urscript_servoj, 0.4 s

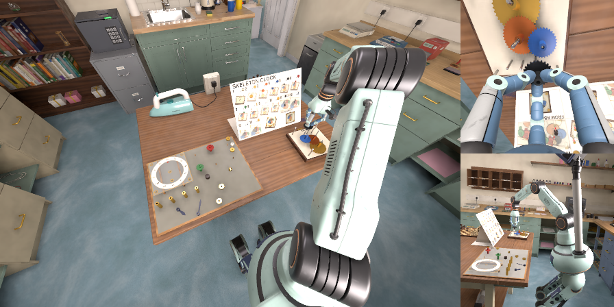R joints 46 39 75 8 61 -99, 402 -425 127, -1 1 -100, 64 77 0, 7, tips 0 -11 146, 11 7 146, -9 5 147. Torso joints 222. Base. Head -24 55. Camera 41 180 679, 52 -23 -82, -41 -91 0
servoj([0.7961, 0.6743, 1.3019, 0.1375, 1.0583, -1.7351])
rq_move(242)
set_thumb([0.000, -0.011, 0.146])
set_index([0.011, 0.007, 0.146])
set_middle([-0.009, 0.005, 0.147])
set_torso([0.222])
set_base([0.000, 0.000, 0.0000])
set_head([-0.4201, 0.9597])

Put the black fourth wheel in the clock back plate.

servoj([0.7988, 0.6795, 1.3021, 0.1336, 1.0423, -1.7364])
rq_move(255)
set_thumb([0.000, -0.004, 0.142])
set_index([0.001, 0.001, 0.140])
set_middle([0.001, 0.000, 0.141])
set_head([-0.4180, 0.9584])
